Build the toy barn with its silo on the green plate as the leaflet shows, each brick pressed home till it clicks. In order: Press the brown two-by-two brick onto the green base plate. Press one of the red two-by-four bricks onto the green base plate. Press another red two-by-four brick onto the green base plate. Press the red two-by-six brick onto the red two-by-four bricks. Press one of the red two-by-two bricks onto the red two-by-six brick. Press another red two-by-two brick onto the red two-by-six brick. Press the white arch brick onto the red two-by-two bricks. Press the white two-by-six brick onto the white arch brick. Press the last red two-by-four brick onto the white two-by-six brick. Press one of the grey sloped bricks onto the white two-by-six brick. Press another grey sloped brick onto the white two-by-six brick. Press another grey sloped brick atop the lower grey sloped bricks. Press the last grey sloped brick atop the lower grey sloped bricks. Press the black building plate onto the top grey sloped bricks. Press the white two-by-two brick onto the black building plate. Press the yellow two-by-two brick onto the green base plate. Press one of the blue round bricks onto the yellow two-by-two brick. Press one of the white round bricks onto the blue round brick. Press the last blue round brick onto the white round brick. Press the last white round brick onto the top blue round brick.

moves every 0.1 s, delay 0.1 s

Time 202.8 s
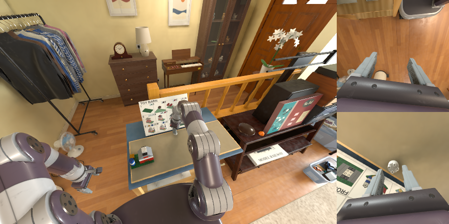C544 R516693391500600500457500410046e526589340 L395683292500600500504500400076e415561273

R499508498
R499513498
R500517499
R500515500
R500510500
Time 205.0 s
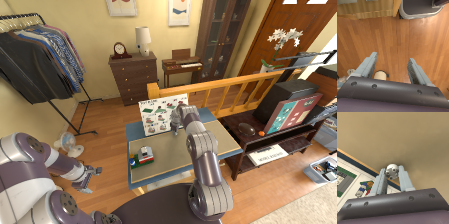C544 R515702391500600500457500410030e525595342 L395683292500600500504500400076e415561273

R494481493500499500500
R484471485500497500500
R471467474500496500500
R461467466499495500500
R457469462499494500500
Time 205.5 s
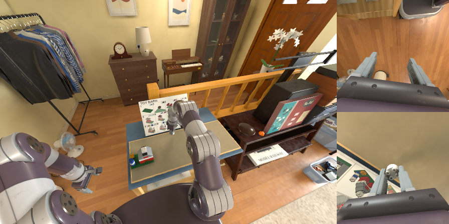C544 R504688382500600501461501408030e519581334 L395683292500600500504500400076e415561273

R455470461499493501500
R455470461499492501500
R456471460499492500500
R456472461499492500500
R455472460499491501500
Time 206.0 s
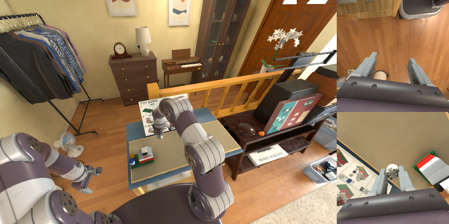C544 R482673362501600501474501403030e508567319 L395683292500600500504500400076e415561273

R454473460499491501500
R454478459499492500500
R453484459499492500500
R451491459499492501500
R450497457499492501500
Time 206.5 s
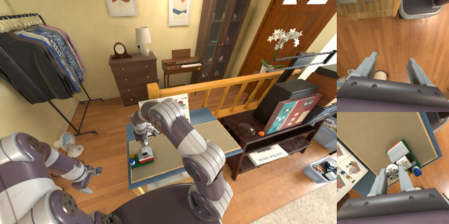C544 R460664343501600501488501401030e501561307 L395683292500600500504500400076e415561273

R454509460499493501500
R460525465499493501500
R471537475499495501500
R485541487499496501500
R496533495
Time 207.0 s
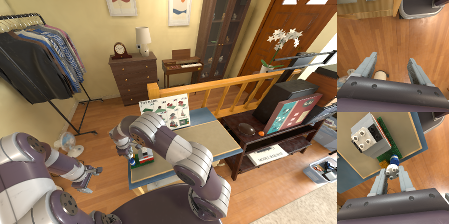C544 R441677326501600500499500400030e485572301 L396683292500600500504500400076e416561274

R500519499
R501508499501500501500
hold
hold
hold
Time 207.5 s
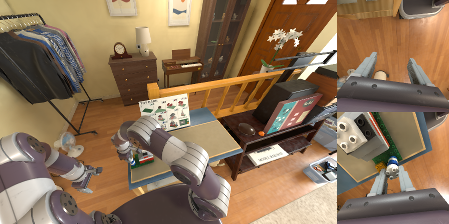C544 R440682326500600500500500400030e484575301 L395683292500600500504500400076e415561274

hold
hold
hold
R502499500
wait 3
R501503499
R501506498
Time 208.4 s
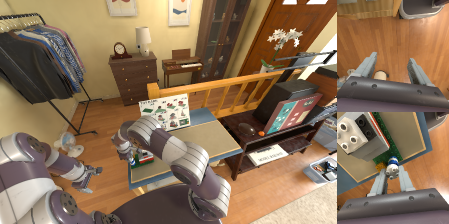C544 R441682326500600500500500400030e484575301 L395683292500600500504500400076e415561273

R501507498
R501505499
R501506500
R501507500499500500500
R501508500
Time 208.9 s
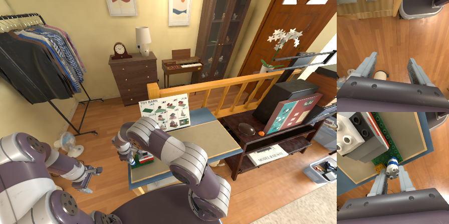C544 R440685326500600500500500400030e482577302 L395683292500600500504500400076e415562274

R501508500
hold
hold
R501504500
R501501500
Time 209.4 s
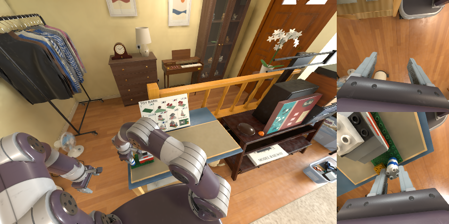C544 R440686326500600499500499400030e482578303 L395683292500600500504500400076e415562274

R501500500
hold
hold
R501499499500500500540
R501498499500500500540
R501495499500500500540
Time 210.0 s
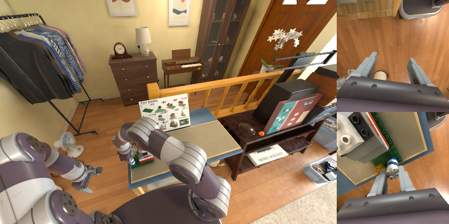C544 R440685326501600499500499400057e482577302 L395683292500600500504500400076e415561274

R503490500500500500524
R508480504
R516471510
R530468519
R542470526
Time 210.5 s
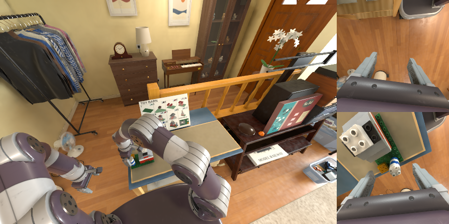C544 R443678328500600499500499400094e486572302 L396683292500600500504500400076e415561274

R553476523
R560482514501500500500
R563490501
R563496491
R563500485
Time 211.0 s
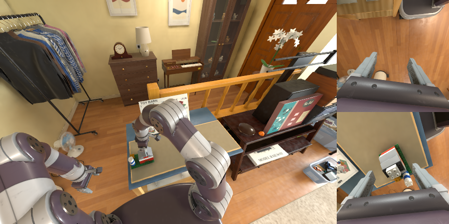C544 R469667337499600500500500400094e504558303 L395683292500600500504500400076e415561273

R560502485
R547507487
R532511491
R517509495
R507504498
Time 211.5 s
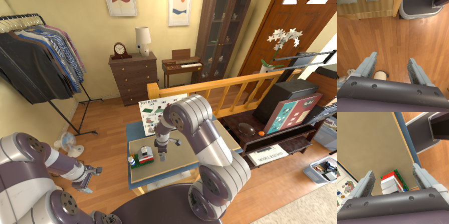C544 R495670331499600500500500400094e517553301 L395683292500600500504500400076e415562274

hold
hold
hold
R501499499
hold
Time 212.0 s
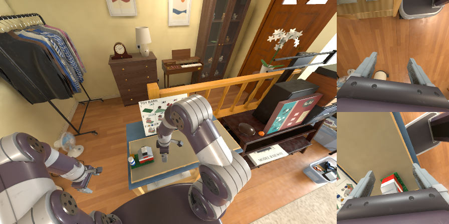C544 R496671331500600500500500400094e517553301 L395683292500600500504500400076e415562274

hold
hold
hold
hold
hold
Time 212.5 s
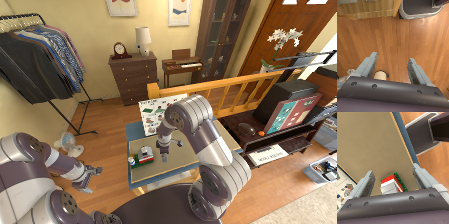C544 R496671331500600500500500400094e517553301 L395683292500600500504500400076e415562274

hold
hold
hold
hold
hold
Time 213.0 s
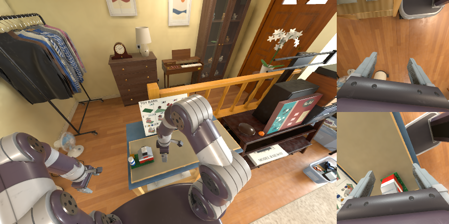C544 R496671331500600500500500400094e517553301 L395683292500600500504500400076e415562274

done
